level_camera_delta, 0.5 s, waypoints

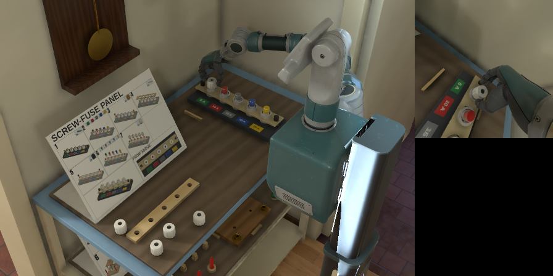R 16 1207 1649, 0 100 -1, -81 1 59, 41, tips 15 19 124, 24 75 126, 6 75 125, -10 41 65, -22 40 58. Base. Camera 1309, 0 67 74, 100 0 0

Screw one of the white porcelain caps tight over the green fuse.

R500501502500416502491t500506500i500494500m500493500r500500500l501499501
